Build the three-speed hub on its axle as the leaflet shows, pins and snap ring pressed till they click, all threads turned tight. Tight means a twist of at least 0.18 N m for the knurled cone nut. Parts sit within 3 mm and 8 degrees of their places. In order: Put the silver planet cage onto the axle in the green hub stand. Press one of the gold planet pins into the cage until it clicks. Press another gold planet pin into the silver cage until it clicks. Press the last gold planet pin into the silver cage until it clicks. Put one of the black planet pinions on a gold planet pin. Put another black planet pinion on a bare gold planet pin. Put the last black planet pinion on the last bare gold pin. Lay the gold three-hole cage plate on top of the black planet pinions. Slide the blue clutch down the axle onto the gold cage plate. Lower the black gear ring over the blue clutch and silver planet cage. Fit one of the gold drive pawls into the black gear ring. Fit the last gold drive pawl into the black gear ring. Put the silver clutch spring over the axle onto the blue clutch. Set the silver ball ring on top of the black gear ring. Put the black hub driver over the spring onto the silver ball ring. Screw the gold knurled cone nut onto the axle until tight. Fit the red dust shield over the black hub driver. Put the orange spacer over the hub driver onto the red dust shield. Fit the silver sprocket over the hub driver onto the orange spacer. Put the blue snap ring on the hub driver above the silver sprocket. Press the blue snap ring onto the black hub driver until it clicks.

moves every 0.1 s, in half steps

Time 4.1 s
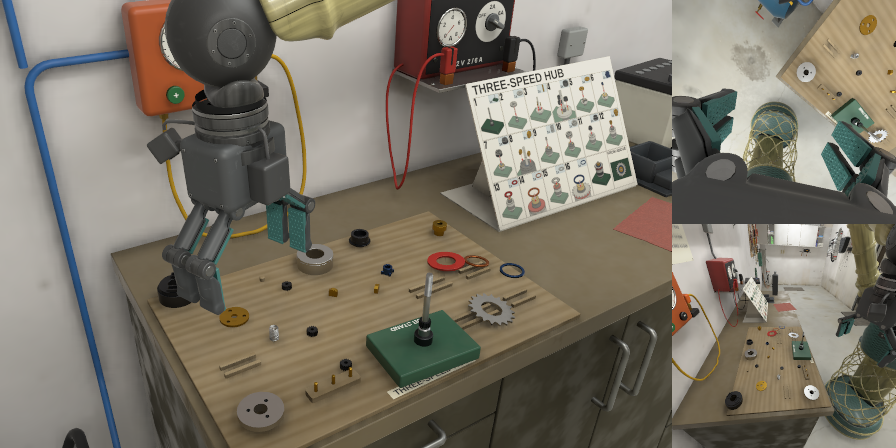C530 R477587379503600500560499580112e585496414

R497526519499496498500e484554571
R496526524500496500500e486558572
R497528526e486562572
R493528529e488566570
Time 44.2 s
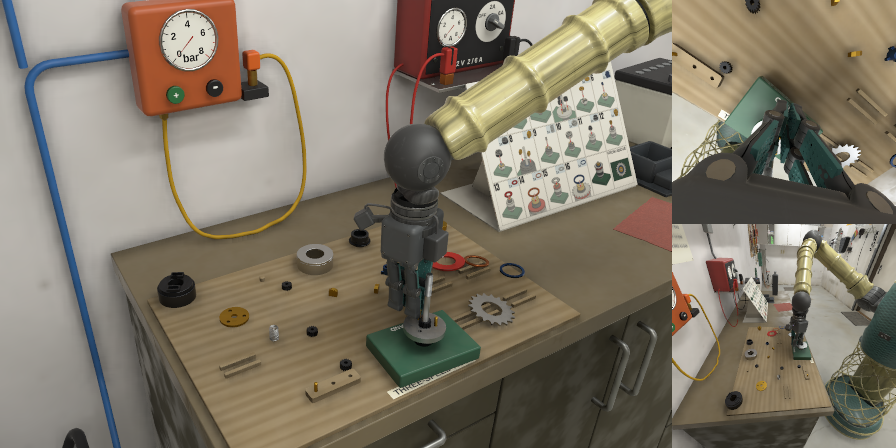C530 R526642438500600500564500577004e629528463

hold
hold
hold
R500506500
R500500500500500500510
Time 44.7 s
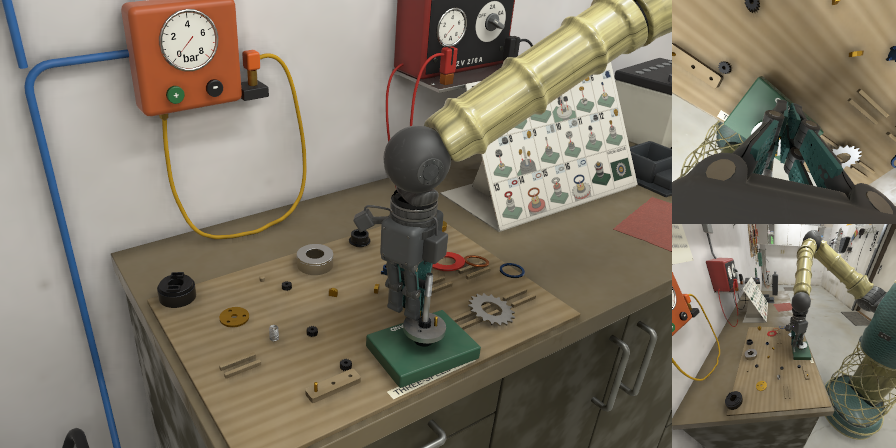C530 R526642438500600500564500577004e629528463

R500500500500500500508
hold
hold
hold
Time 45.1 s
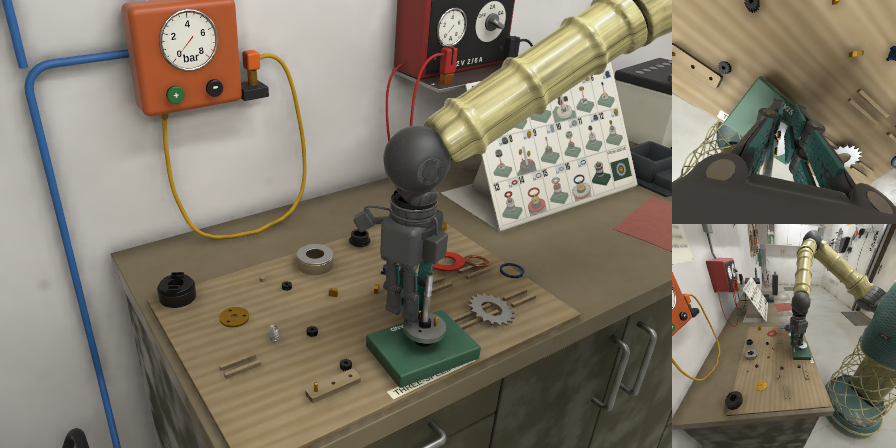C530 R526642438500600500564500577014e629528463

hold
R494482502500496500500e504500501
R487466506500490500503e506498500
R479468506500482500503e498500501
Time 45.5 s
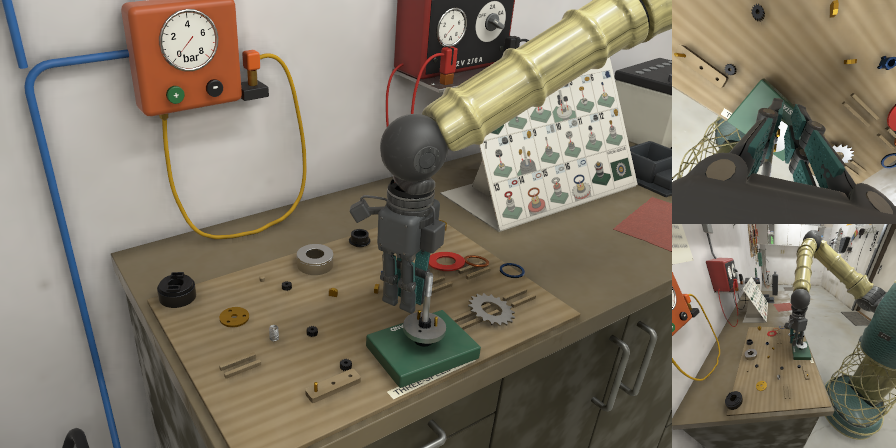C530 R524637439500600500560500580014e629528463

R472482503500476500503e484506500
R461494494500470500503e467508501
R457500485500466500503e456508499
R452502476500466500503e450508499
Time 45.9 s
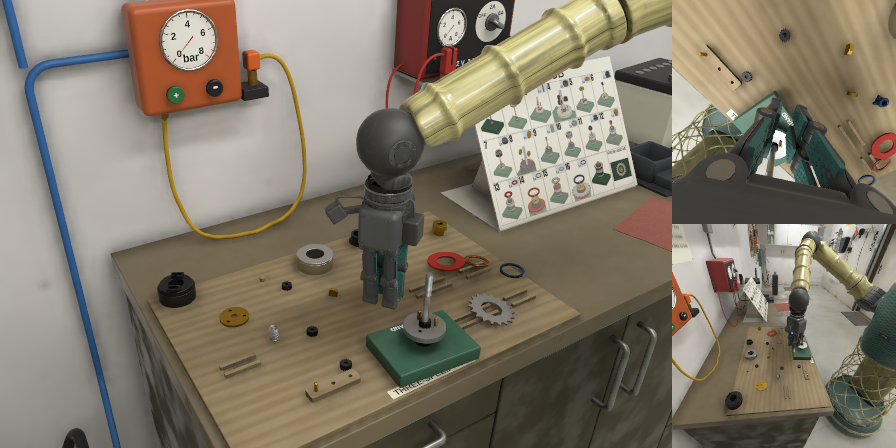C530 R516636438501600500540500592017e623529463

R452504467501466502500e447508496
R452506459501466502500e444506492
R451508455500466500500e442508491
R452510451500466500500e439510489
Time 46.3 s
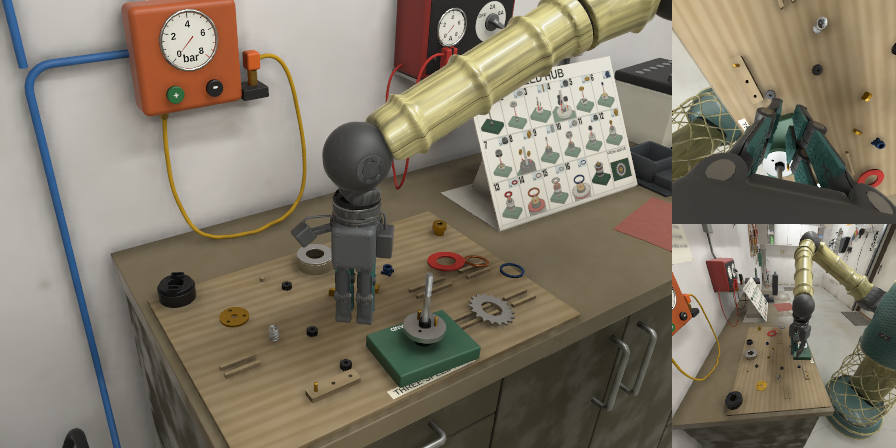C530 R505638429501600500515500599017e611531462

R451514447501466502500e439510489
R452516447499466502500e439512488
R454516446498466501500e441514487
R459518447500466500500e443516487
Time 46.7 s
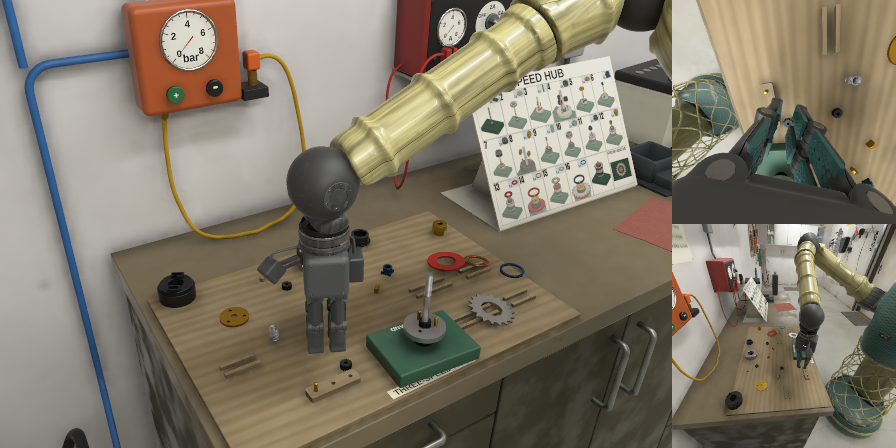C530 R496641419501600500492500600017e597533459

R462518450501468502500e449516487
R470518458501472502500
R477516467498478501500
R486520479498484501500
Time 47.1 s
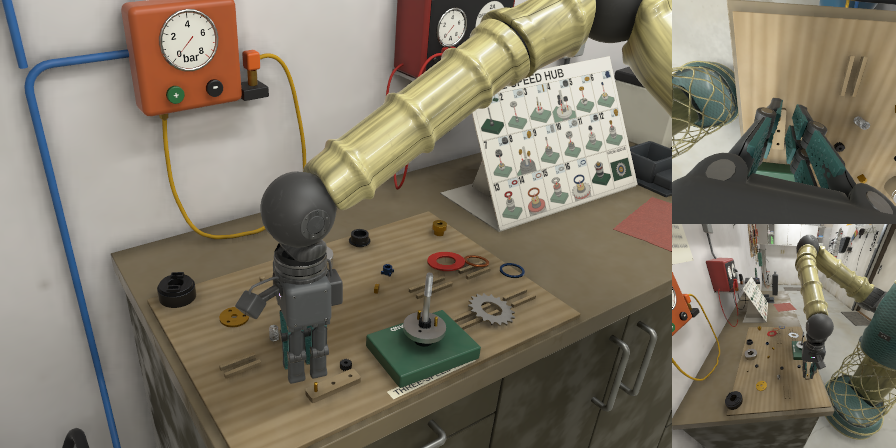C530 R488645409501600500470500595017e587536456

R491526488500490500500
R497520495
hold
hold
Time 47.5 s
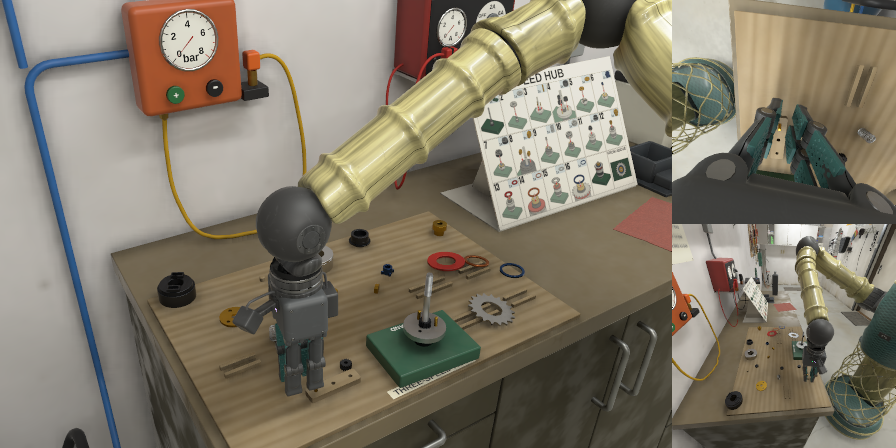C530 R487648408501600500467500594017e584538456

R500500500
hold
hold
R499510498
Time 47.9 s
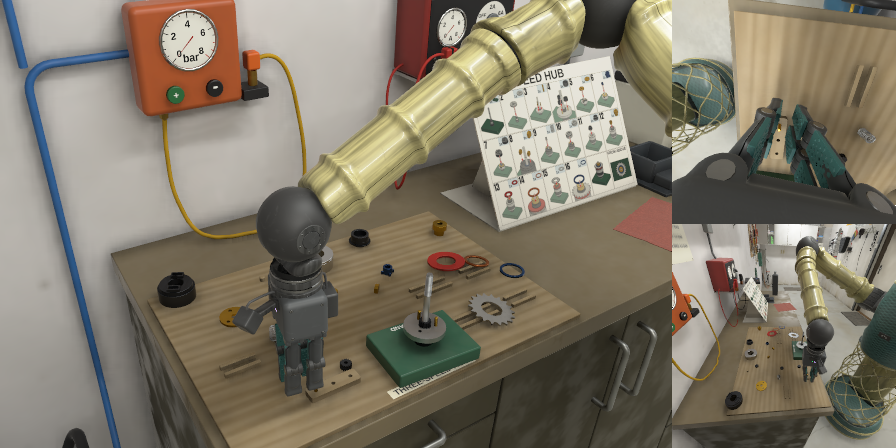C530 R487649408501600500467500594017e584538456

R499518498e495512505
R499520498
R500516500
R500510500
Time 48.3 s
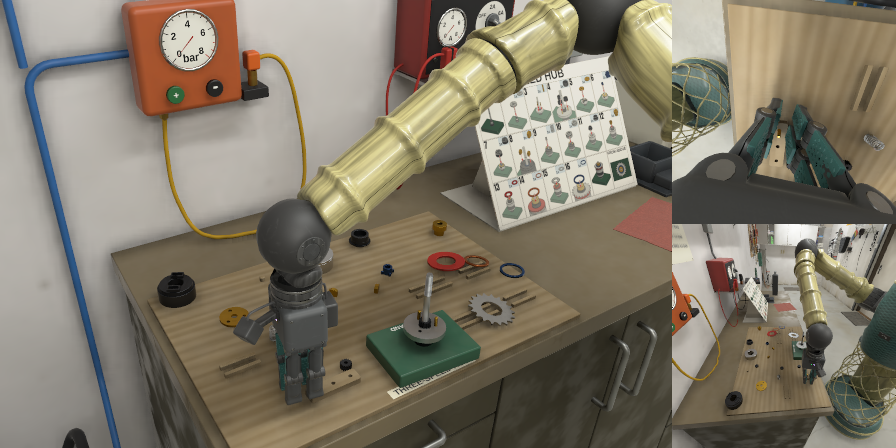C530 R487653408501600500467500594017e582540456

hold
hold
R499500498501500502483
hold
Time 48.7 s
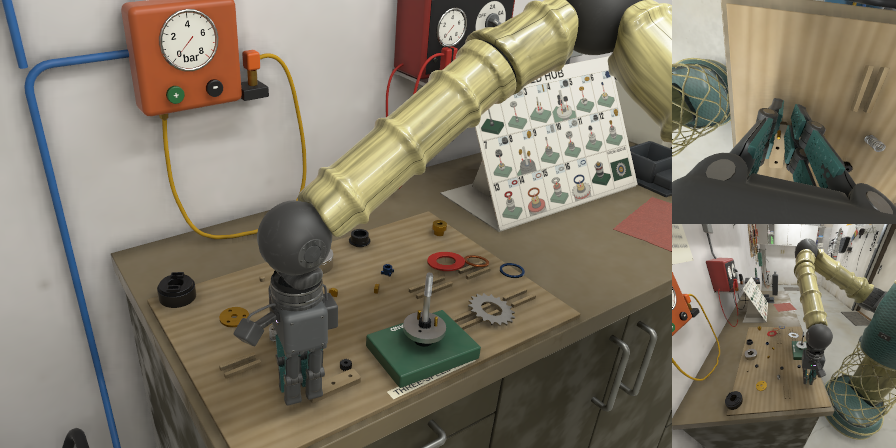C530 R487653408500600500467500594005e582540456

R500498500500500500500
hold
R500500500
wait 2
R502478499500498500500
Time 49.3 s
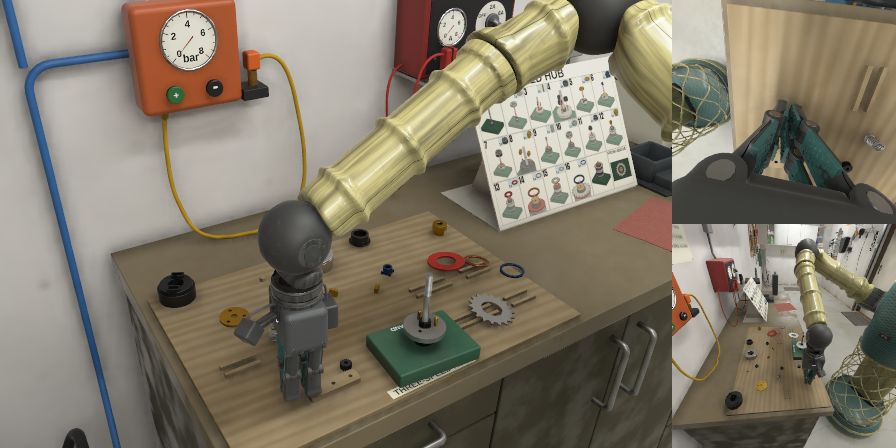C530 R487653408500600500467500594004e582540456

R506456500500496500500e521486503
R520454505500486500500
R536466511500474500500
R543472515498468501500
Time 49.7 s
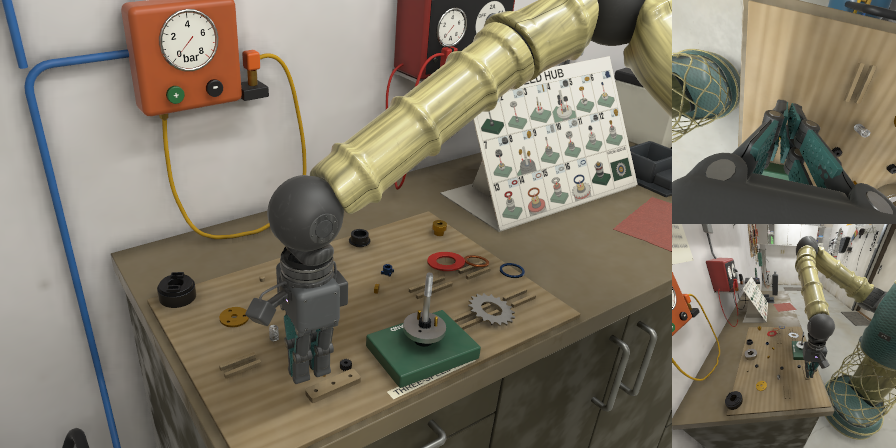C530 R491644409500600500457500590004e589537458

R548472516499464498500
R550474516499462498500e554504525
R549478514499464498500e555508527
R550480516500464500500e556506522
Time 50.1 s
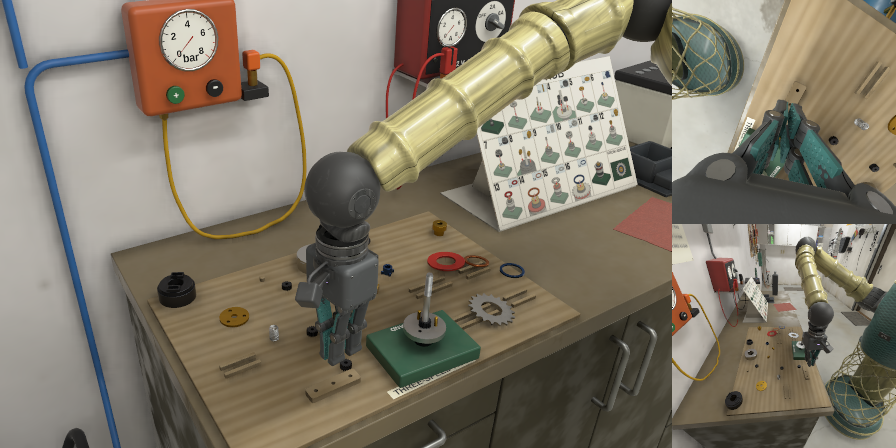C530 R502639413500600500434500575004e602538463

R548480516500464500500e555506520
R548480516499464498500e555508518
R550484516499464498500e555510518
R549486514500464500500e554512516
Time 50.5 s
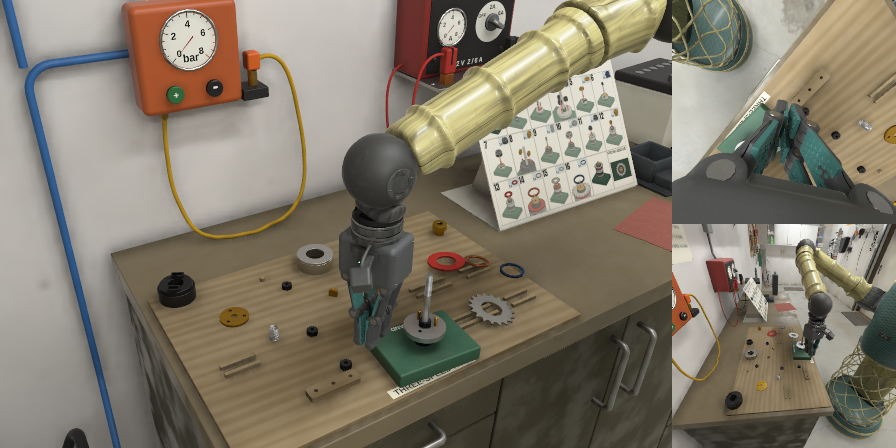C530 R513635416500600500416500554004e615539467

R548488516500464500500e554514516
R547492514499464498500e552516515
R543498513499466498500e547516514
R539502512502470499500e540516512
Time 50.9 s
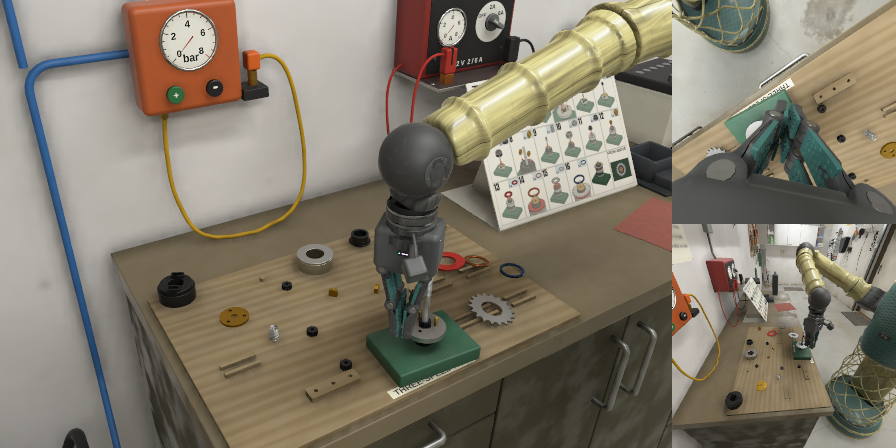C530 R523633419500600499405500530004e627543471

R532506510502476499500
R522518504500484500500
R509526504
R502520501499498498500
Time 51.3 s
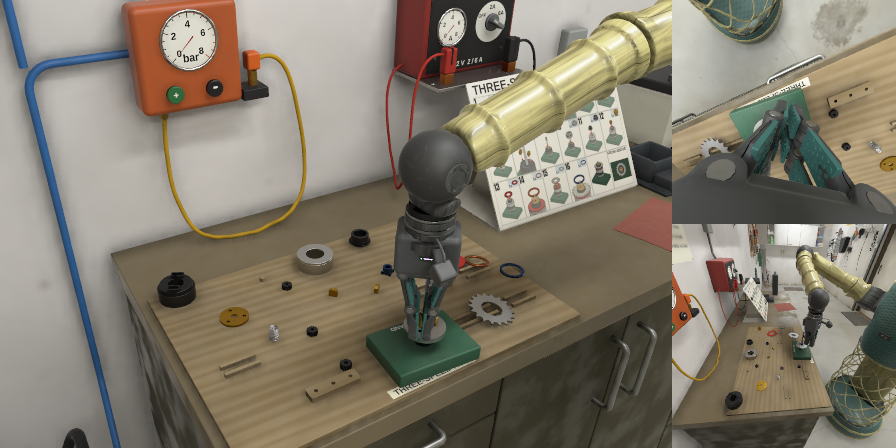C530 R528637421500600500402500517004e631546473

hold
hold
hold
hold
hold
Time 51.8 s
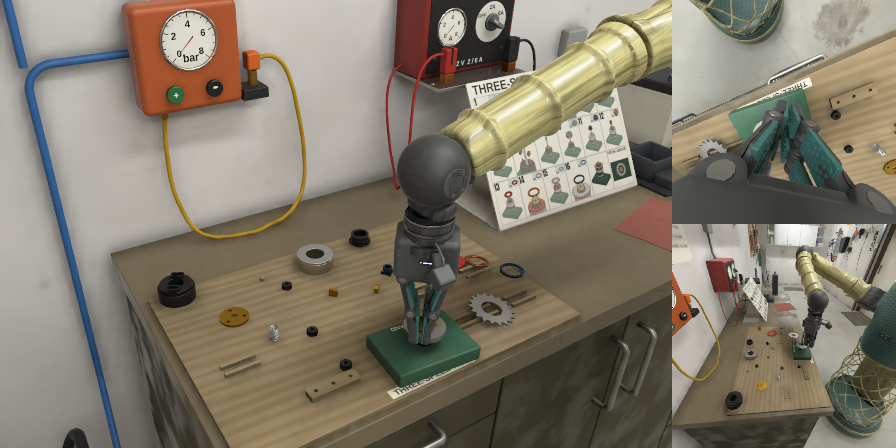C530 R528638421501600500401501517004e631546473

hold
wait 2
R502502506501500502500
R503502512
R502504508
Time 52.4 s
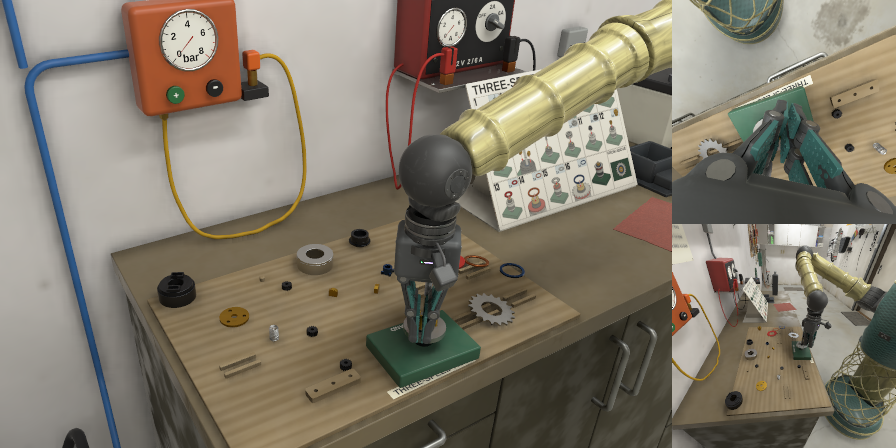C530 R529638422500600500401500517004e632547473

R499504502
R498508499
R499512498
hold
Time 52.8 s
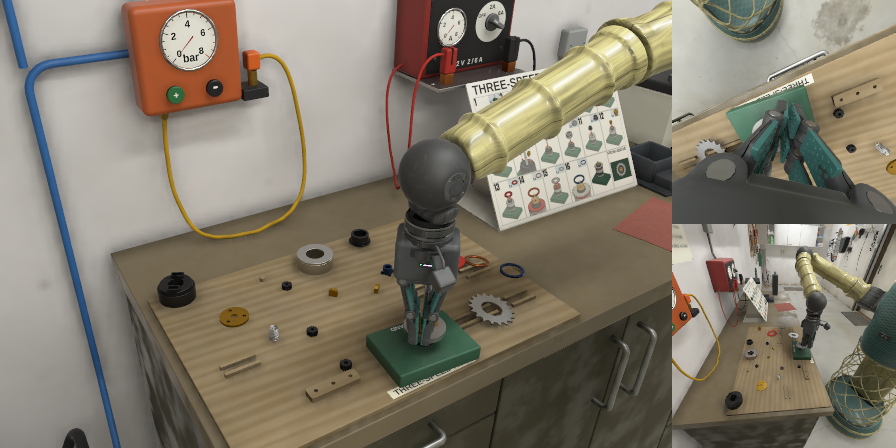C530 R529640423500600500401500517004e632547473

R500504500
hold
hold
R500506500
R500512500
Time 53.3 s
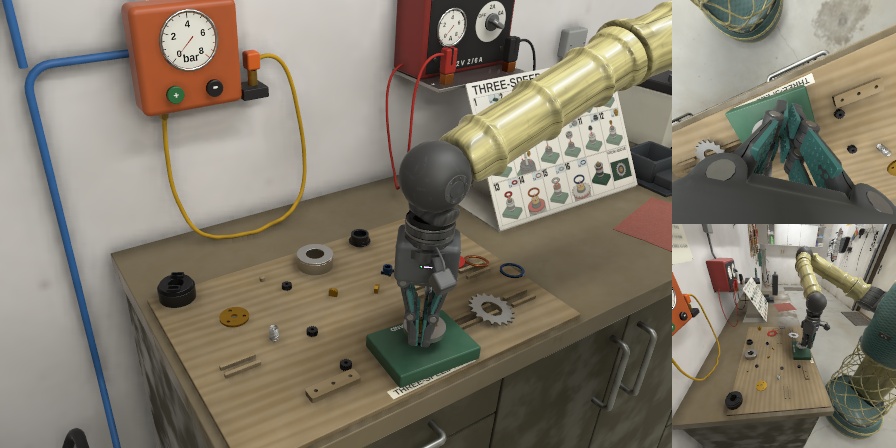C530 R529640423500600500401500517004e631547473

R500518500
R500520500
hold
hold
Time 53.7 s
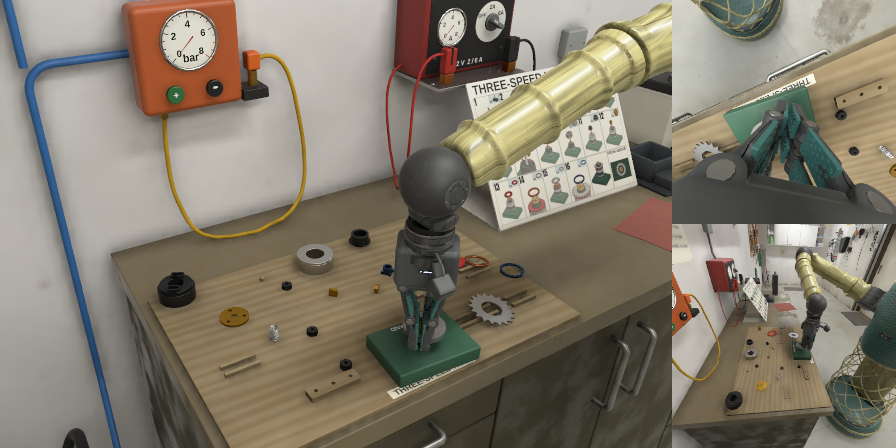C530 R529642423500600501401500517004e631547473

hold
R500506500e503512505
R500500500498500501510
R500500500498500501508
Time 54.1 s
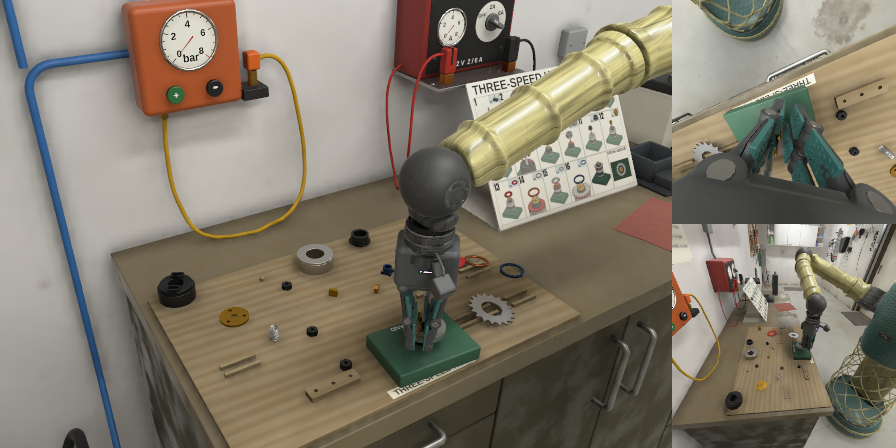C530 R529642423500600500401500517015e631548474

hold
R499498498
hold
hold
R497480490500498500500
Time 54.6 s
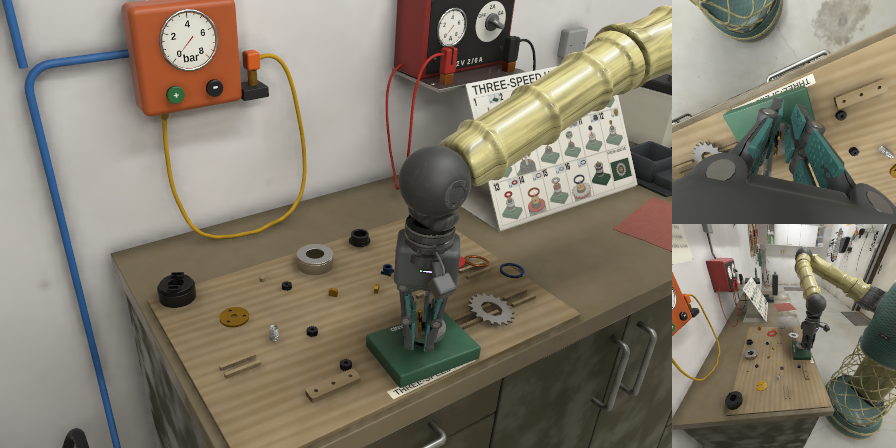C530 R529642422500600500401500517014e631548474

R495464481500492500513
R486470462500482500500
R477490452500472500500e454492492
R466502459499466498500e447500494
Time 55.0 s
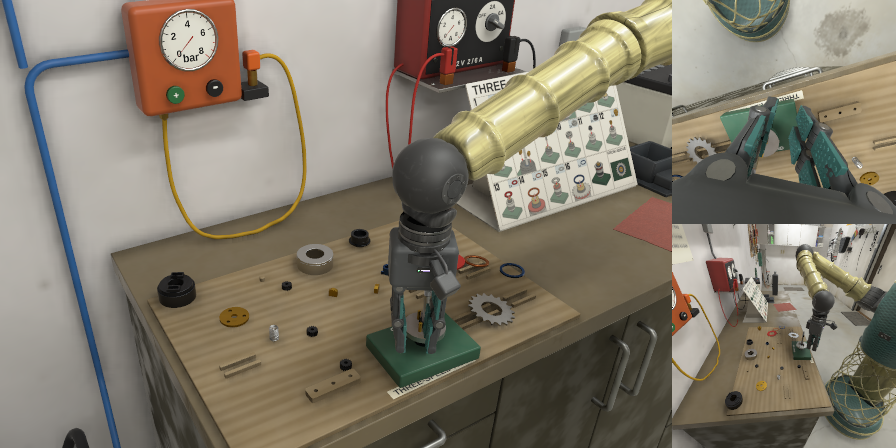C530 R525637414500600500400500501027e626545472

R460506476500464500500e449504495
R455508495500462500500e456510497
R450510514500462500500e461516500
R446514531498462501500e470522504
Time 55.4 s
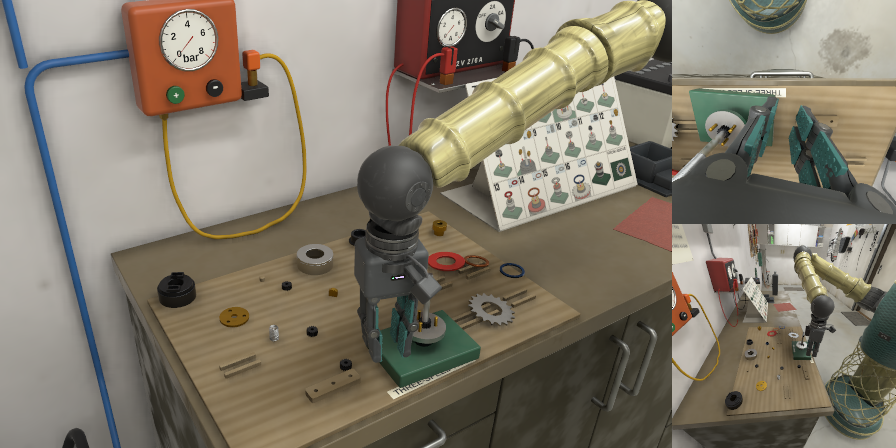C530 R514639415500600500404500473027e616547471

R444514544498464501500e472526505
R444518552501464502500e475528507
R445522558501464502500e477530506
R448524562501464502500e477532506
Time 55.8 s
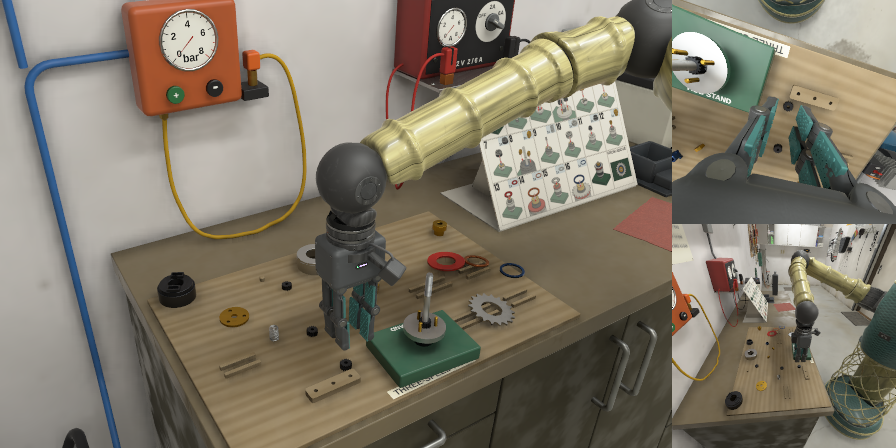C530 R504642425500600499413500450027e610553472

R453526562502466501500e479530506
R461524554502470501500e483526505
R470522541501474502500
R480524526501482502500
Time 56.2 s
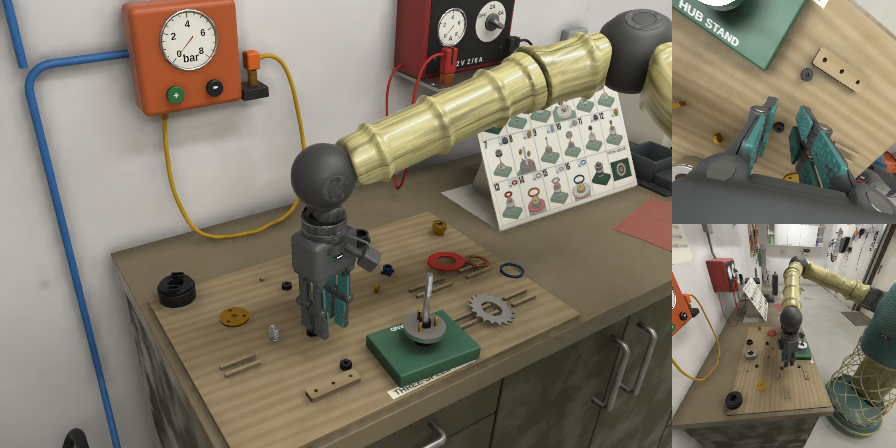C530 R495648438500600499428500430027e605559473

R490528515502490501500
R496522507
R498510501
R499500498500500500500
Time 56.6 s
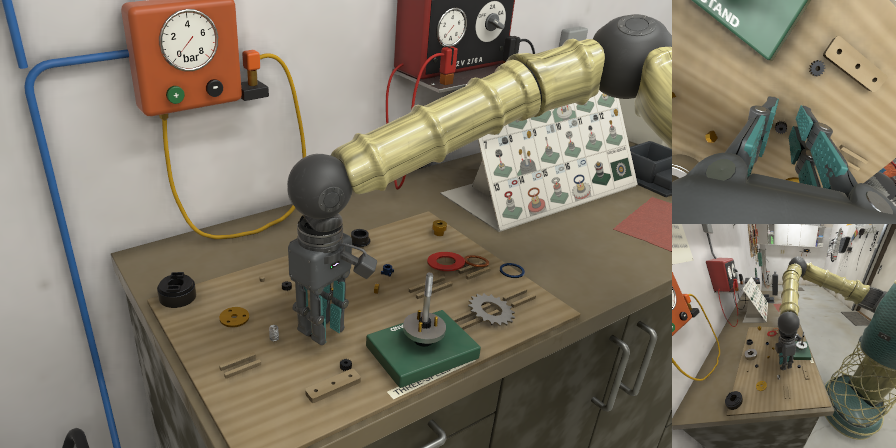C530 R494652439500600500430500428027e604561474

hold
R500500500
hold
hold
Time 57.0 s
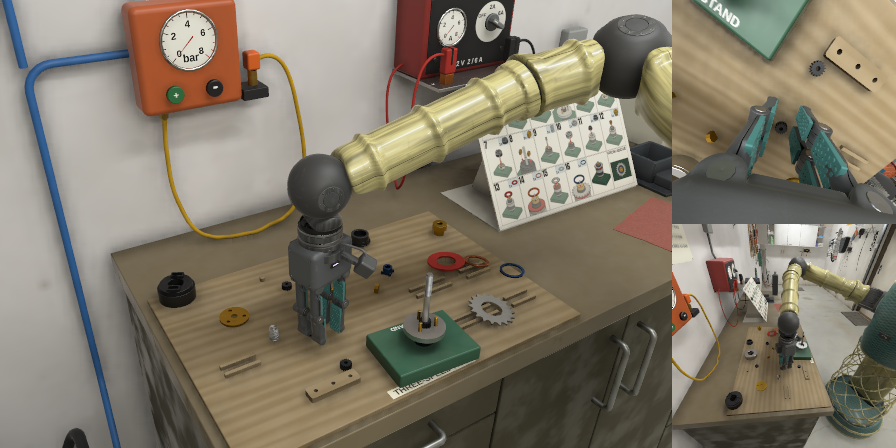C530 R494652439500600500430500428027e604561474

R499510498
R501522496
R501526496e497516505
R499522498
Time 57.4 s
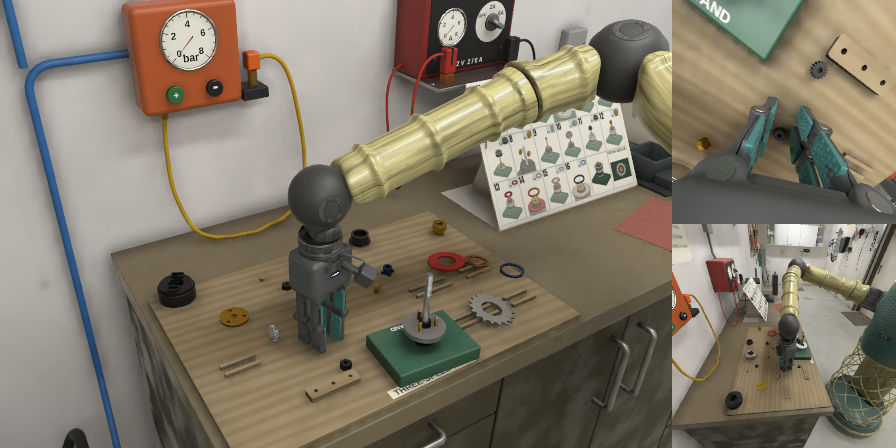C530 R494656439500600500430500428027e603563474

R500514500
R500512500500500500490
R500512500500500500490
R500512500500500500490
hold
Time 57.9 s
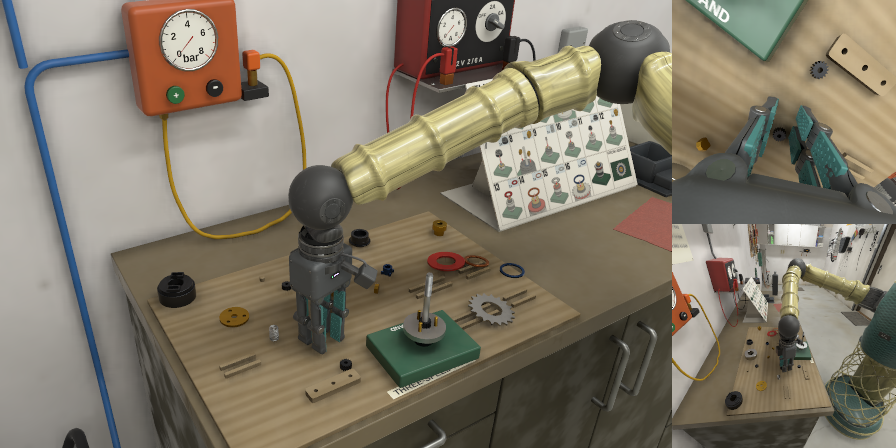C530 R494656439500600500430500428027e603563474

hold
hold
R500512500500500500491
R501512502500500500491
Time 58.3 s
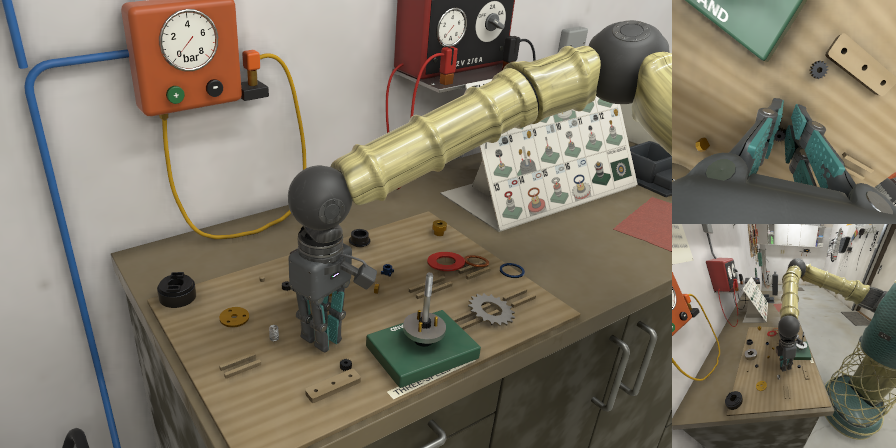C530 R494656439500600500430500428013e603563474

R501510502500500500493
R501510502500500500493
R501510502500500500493
hold
hold
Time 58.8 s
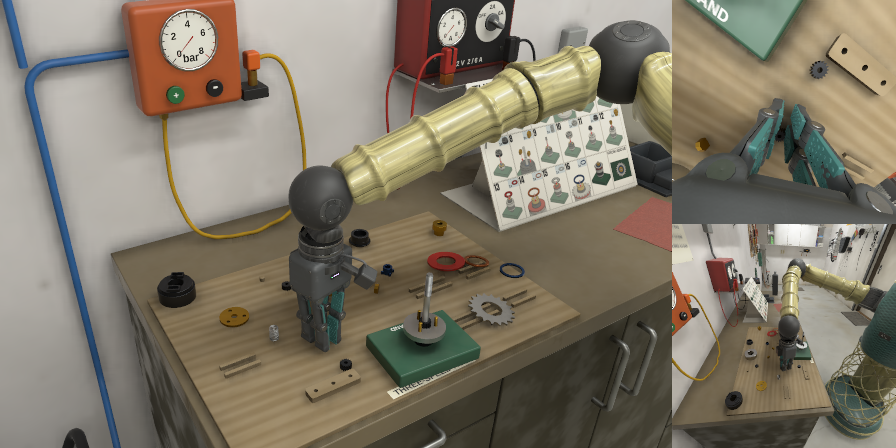C530 R494656439499600500430500428013e603563474

R506484500500498500500
R515454500500494500500
R531430498500488500500e540474502
R544422494499482498500e551476505
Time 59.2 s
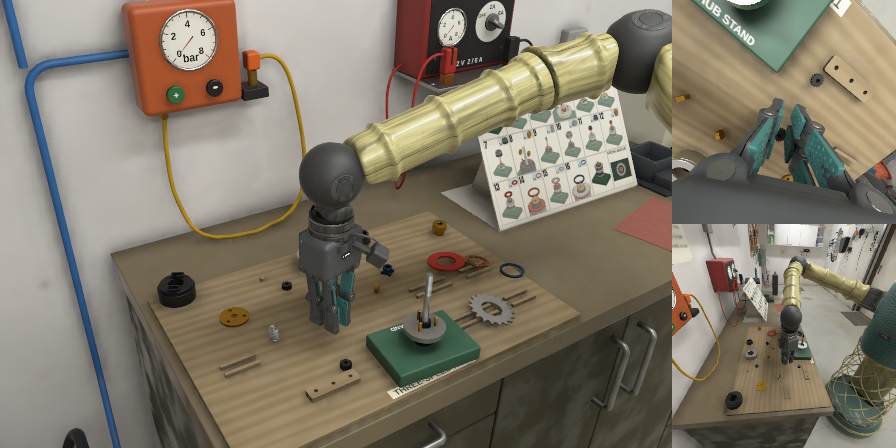C530 R499646439499600500435500424013e608559474

R555418496499480498500e561472504
R557414497499478498500e565470503
R561412494499478498500e566472501
R561412494499480498500e566474499
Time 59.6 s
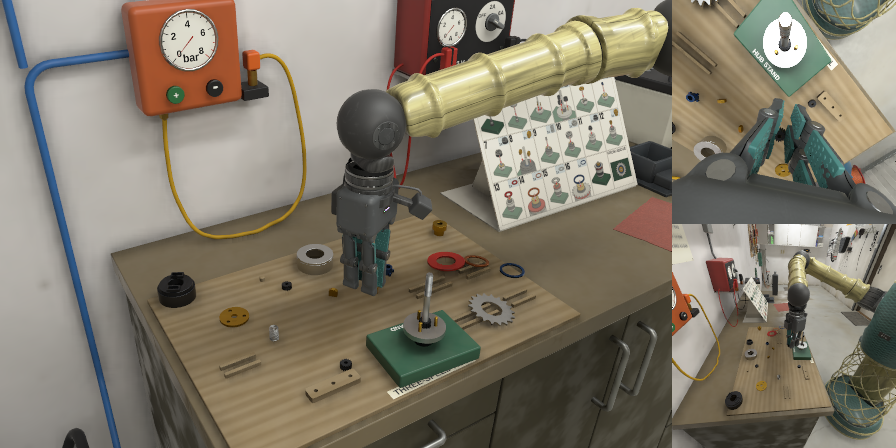C530 R510629438499600500447500415013e623553475

R561418494499480498500e564478497
R561426496499478498500e562484498
R573448493499474498500e571498502
R585470492499470498500e580512505
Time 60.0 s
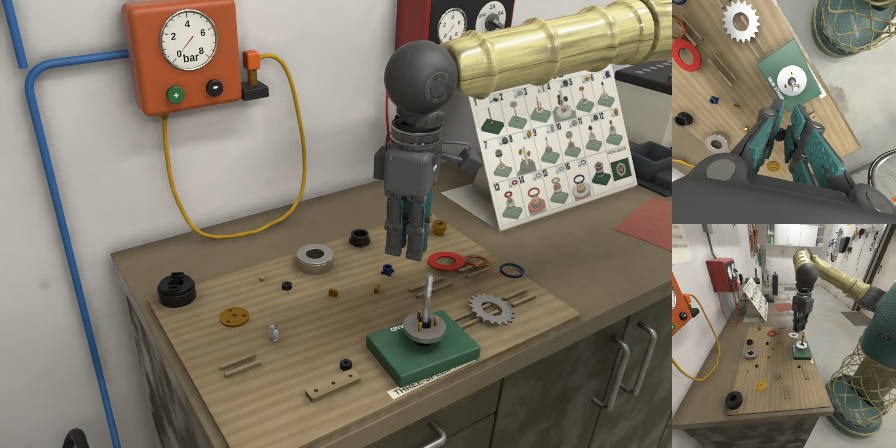C530 R524614436499600500462500408013e638550475

R591490490499466498500e583524507
R584502490499464498500
R568510490499466498500
R549516491499470498500
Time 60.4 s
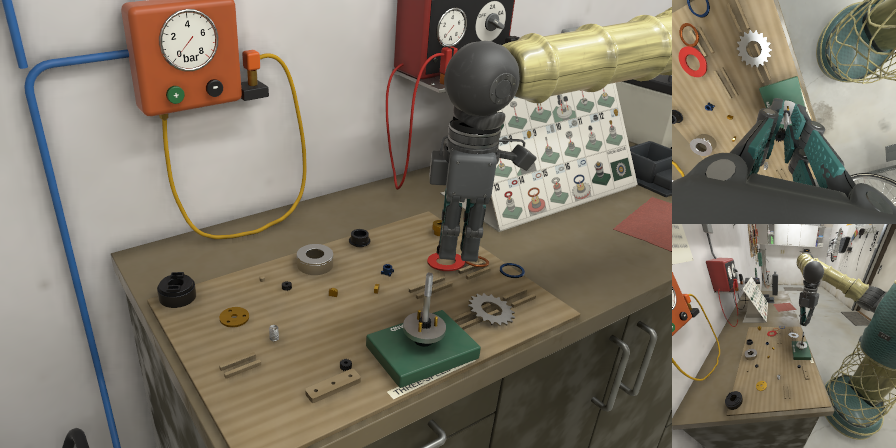C530 R543614434499600500489500401013e655556475

R529534492499474498500
R512554492499476498500
R500562494499478498500
R497558495500482500500e490526509
